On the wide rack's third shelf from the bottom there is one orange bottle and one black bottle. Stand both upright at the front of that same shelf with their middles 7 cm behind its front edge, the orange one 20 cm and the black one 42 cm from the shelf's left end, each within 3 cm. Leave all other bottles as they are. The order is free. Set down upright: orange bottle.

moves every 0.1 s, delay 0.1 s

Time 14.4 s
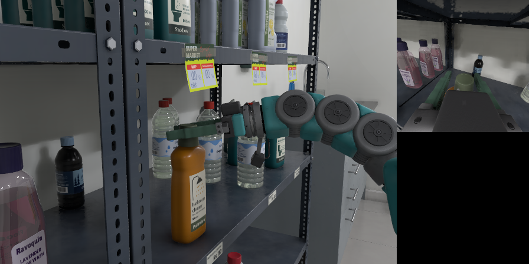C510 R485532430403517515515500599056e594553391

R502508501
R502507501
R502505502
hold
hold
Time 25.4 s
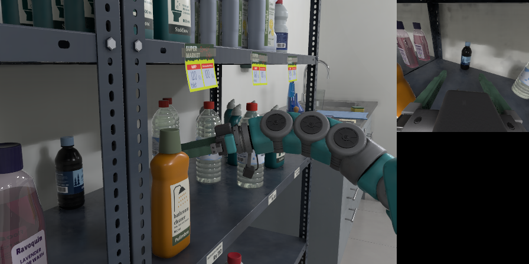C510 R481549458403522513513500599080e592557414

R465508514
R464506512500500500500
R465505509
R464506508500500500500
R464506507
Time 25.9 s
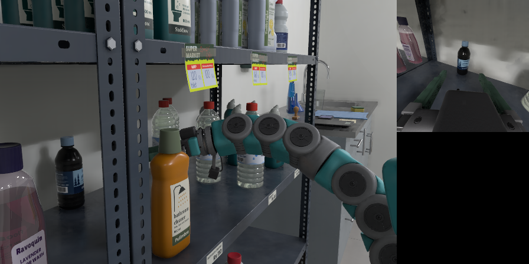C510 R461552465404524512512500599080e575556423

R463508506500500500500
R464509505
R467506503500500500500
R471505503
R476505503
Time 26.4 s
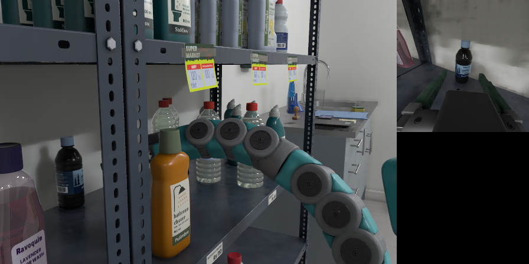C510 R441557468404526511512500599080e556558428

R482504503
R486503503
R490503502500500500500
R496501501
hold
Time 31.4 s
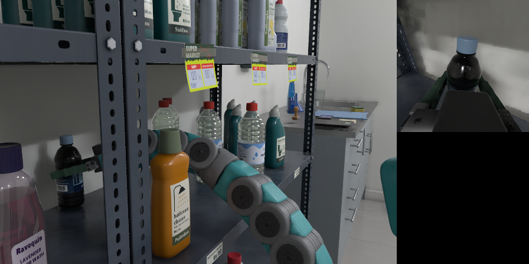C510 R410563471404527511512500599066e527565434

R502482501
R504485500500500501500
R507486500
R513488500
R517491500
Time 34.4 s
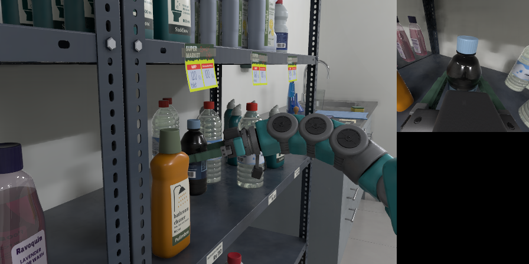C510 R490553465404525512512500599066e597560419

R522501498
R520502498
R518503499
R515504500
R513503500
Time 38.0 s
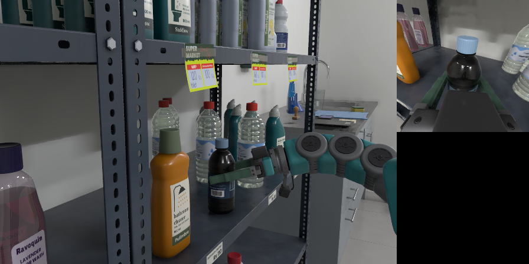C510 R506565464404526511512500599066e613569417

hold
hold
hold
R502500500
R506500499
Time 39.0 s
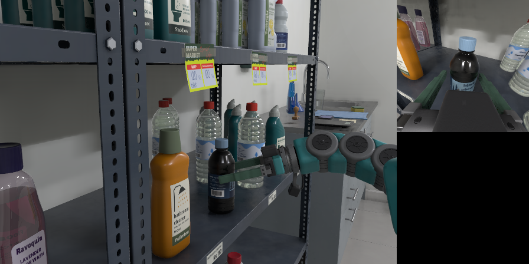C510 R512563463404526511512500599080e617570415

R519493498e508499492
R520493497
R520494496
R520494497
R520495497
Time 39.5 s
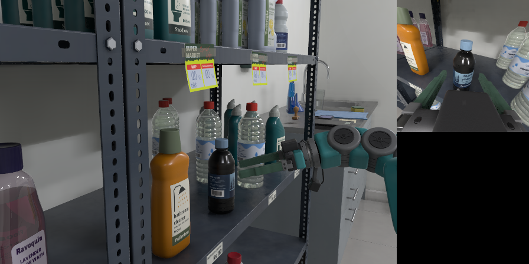C510 R524559462404526512512500599080e622570411

R519495498
R516495499
R513497498
R511497498
R509497499
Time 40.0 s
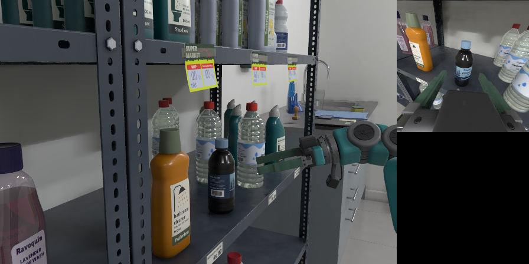C510 R534557460404526511512500599080e627571409

R507498501
R504499501
hold
hold
hold
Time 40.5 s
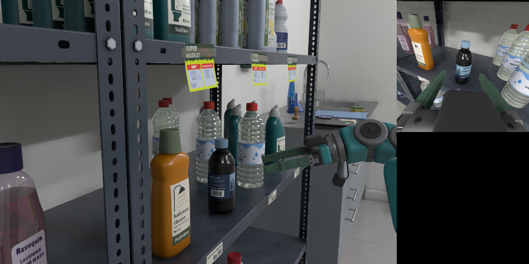C510 R537556460404526511512500599080e628572408

hold
hold
hold
hold
hold
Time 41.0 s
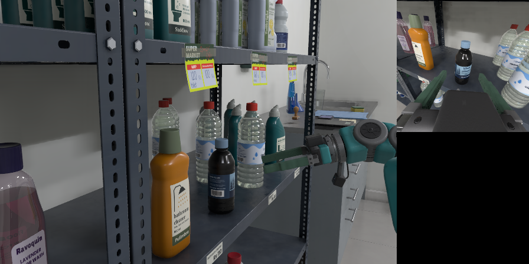C510 R537556460404526511512500599080e628572408

done
